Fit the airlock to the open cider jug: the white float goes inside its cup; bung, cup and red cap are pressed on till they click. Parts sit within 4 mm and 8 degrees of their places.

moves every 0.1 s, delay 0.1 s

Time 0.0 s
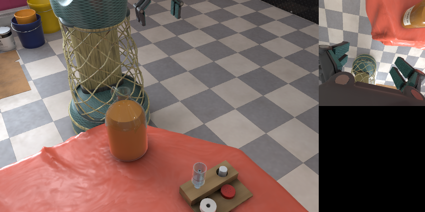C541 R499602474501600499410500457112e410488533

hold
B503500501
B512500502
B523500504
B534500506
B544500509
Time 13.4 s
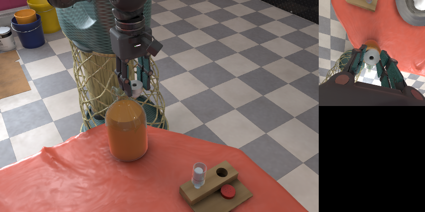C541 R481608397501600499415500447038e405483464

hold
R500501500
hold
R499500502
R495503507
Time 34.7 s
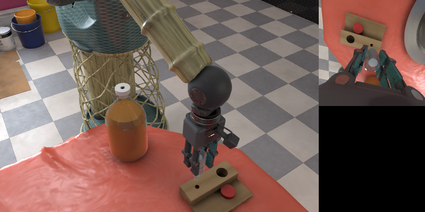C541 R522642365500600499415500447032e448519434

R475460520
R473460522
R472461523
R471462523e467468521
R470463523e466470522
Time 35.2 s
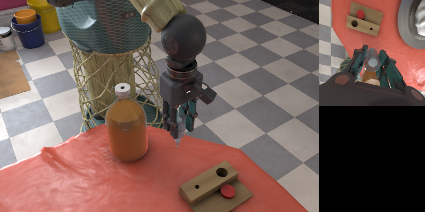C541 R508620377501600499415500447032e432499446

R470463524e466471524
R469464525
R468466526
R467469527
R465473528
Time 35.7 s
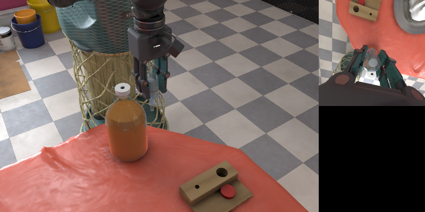C541 R491601390501600499415500447032e413484461

R464478529
R467487526e467487523
R474495521e474492516
R486500511
R496501504
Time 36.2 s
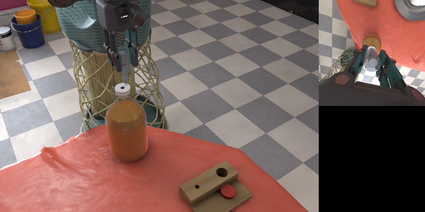C541 R476595403501600500415500447032e398478472

hold
hold
R497504504
R494508507
R496508506
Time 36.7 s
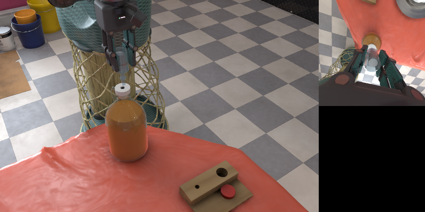C541 R475597404500600500415500448032e398477473

R498507504
R500509501
R500510500
R500507500
hold
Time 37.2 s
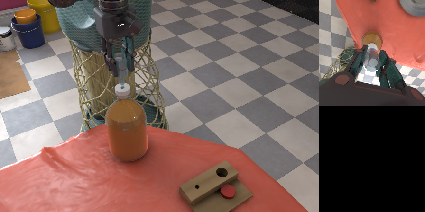C541 R475602405500600500415500447032e399478471

hold
hold
R500506500
R500512500
R500513500
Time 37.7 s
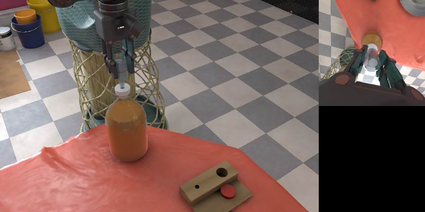C541 R474604405500600500415500447032e400478470

R500511500
R500513500
R500516500
R500517500
hold
hold
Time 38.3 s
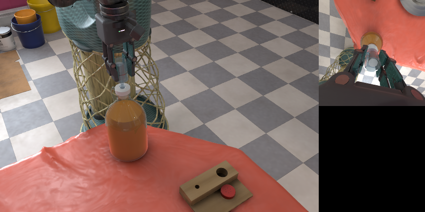C541 R475605405500600499415499447032e401478470

R499511500
R499505500
R500501500
R500498500
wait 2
R500499500500500500527
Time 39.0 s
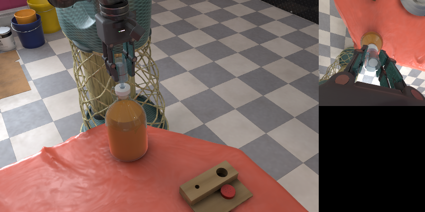C541 R475605405500600499415500447032e401478471

R500497500
R500481500e488499504
R501466500e485496509
R509464496e495496508
R520472489e509500499
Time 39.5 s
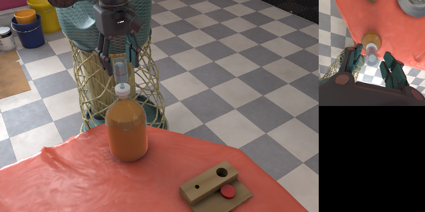C541 R475595404500600499415500448060e397477474

R533492481501500500500e525507486
R541510475e538513475
R543523474e542517471
R541529477e541520471
R538533479e539522472
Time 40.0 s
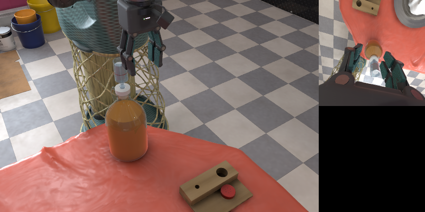C541 R494596393500600500415500447060e416484462

R536535479e538524474
R535538479e537526474
R534540480e536528475
R532541481e534530476
R531542482e533532478
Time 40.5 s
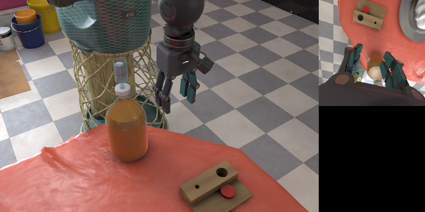C541 R513616381500600501415500447060e436499447

R531543482e533534479
R530543482e532535480
R529544483e531537481
R529544483e530539482
R529545483e529541484
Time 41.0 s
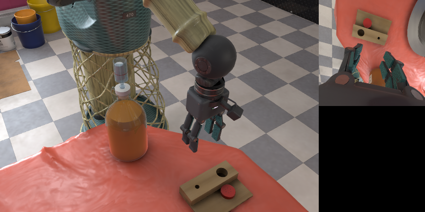C541 R529639371500600501415500447060e453519436

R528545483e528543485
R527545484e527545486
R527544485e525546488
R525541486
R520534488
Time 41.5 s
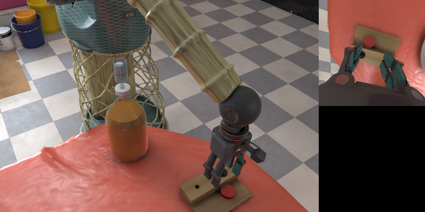C541 R544663362500600501415500447060e468544428

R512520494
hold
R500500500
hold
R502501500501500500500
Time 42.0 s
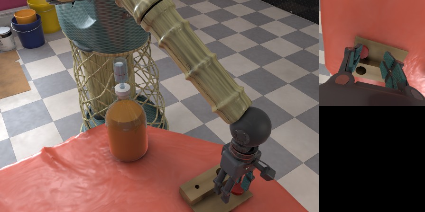C541 R548670360500600500415500447060e471550428

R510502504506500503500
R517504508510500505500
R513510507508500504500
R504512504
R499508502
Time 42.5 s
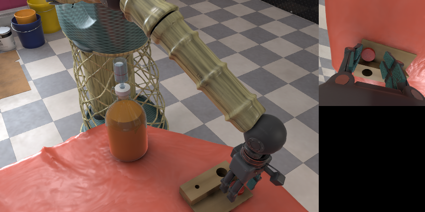C541 R554673362495599511415501448060e476562427

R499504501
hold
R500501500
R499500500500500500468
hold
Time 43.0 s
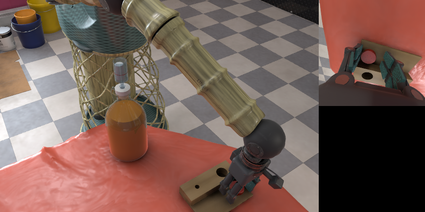C541 R553675362495599511415502448060e476562427

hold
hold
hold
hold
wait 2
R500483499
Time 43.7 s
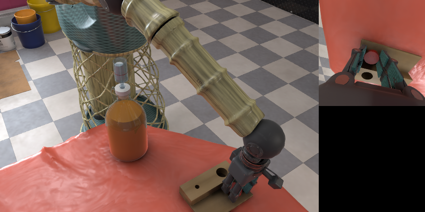C541 R553675362495599511415502448039e476562427

R499465499
R490454503499500500500
R480454509
R473454512499500499500e471447506
R469456514e467448508
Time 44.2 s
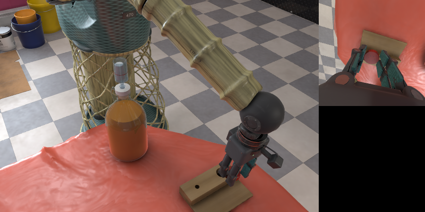C541 R546653365496600509415501448039e467540430

R468458515499500500500e468451510
R468459516499500500500e469453513
R468460517499500500500e469455515
R466460516
R465461516499500500500
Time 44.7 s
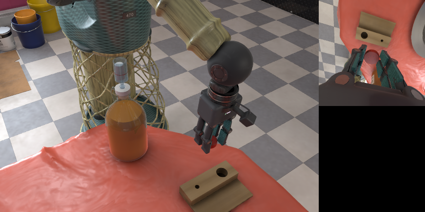C541 R528630374497600506415501448039e449514438

R465462517
R465462518499500500500
R465463518
R463464518499500500500
R463465518499500500500
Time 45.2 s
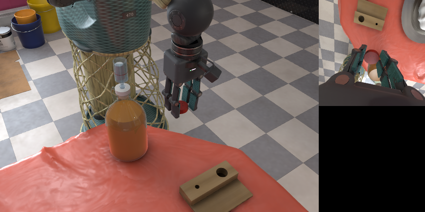C541 R509610383499600503415500448039e430494450

R462466519499500500500e459475523
R461468519
R459471519499500500500
R459473520
R463479519499500500500
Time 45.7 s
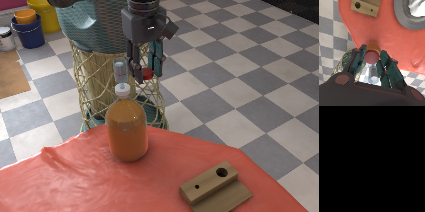C541 R487593394500600501415500448039e407481465

R470486514
R483494507500500500500
hold
R501500500
hold
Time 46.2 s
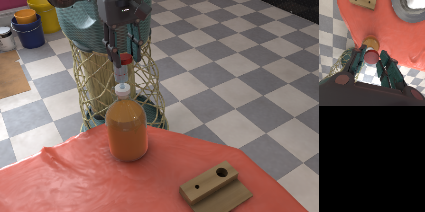C541 R479590398500600500415500448039e399478471

hold
hold
R499502502505500503500
R497503505510500506500
R497505506512500508500
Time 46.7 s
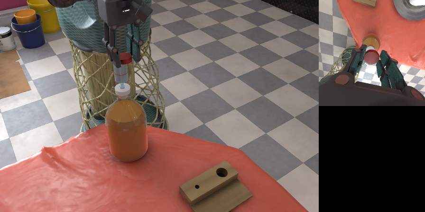C541 R478590399496600507415500448039e401480468

R496505507512500508500
R496506507511499507500
R496506507510500506500e508509485
R497507505506500504500e504507489
R498506503
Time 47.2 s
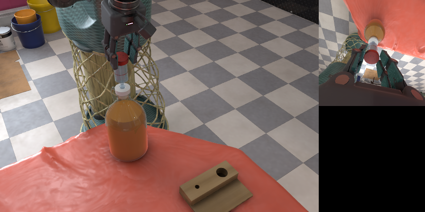C541 R476594402485596525415500447039e406484461

R498503504
R498502504
R498501503
R498501503499500500500
R498502503496500497500
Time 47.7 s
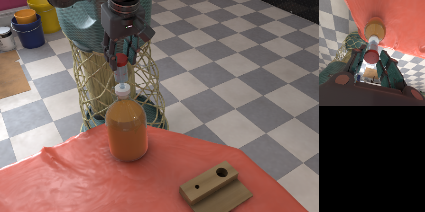C541 R475595404485596524415500447039e405484462

R499503503492500495500
R499503502490500494500
R500503500492500495500
R500503500495500497500
hold
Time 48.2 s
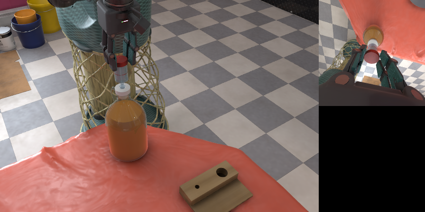C541 R475595404493599511415500447039e400480467

hold
R501504499504500502500
R501505499507500505500
R501508499506500504500
R500510500
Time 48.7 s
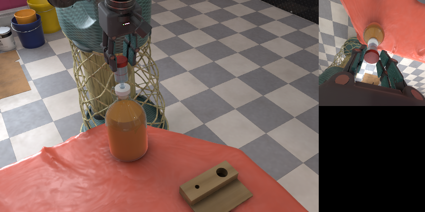C541 R475596404489598519415500447039e403482464

R500513501
R500516500
R500516500
hold
hold
R500509500
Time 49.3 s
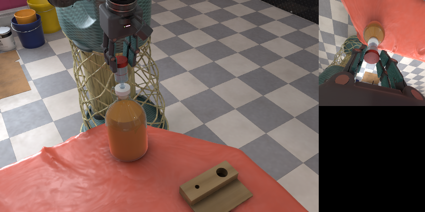C541 R475597404488598519415500447038e404482463

R500505500
R500501500
R500498500
hold
hold
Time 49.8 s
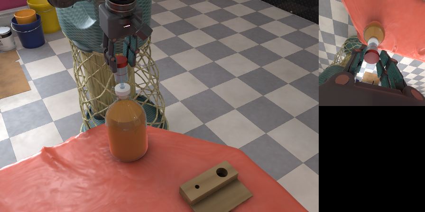C541 R475597404489598519415500447038e403482464

R501498500499500500520
hold
hold
hold
R500494500500500500527
